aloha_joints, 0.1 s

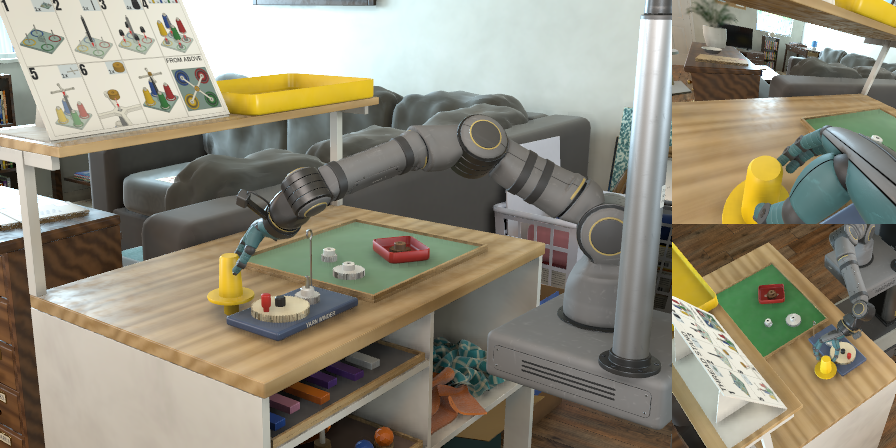R joints -27 54 48 64 91 -72 -39, 529 416 88, 39 40 -83, 72 -70 0, 44, tips 13 13 104, 18 68 106, 4 71 105. Torso joints 409. Camera -534 1330 533, 65 -71 -26, -74 -67 -1
[-0.464, 0.947, 0.841, 1.125, 1.590, -1.258, -0.681, 0.55, 0.013, 0.013, 0.104, 0.018, 0.068, 0.106, 0.004, 0.071, 0.105, 0.409]

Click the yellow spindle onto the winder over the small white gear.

[-0.494, 1.001, 0.821, 1.070, 1.569, -1.243, -0.681, 0.38, 0.013, 0.018, 0.104, 0.018, 0.064, 0.105, 0.004, 0.068, 0.105, 0.409]
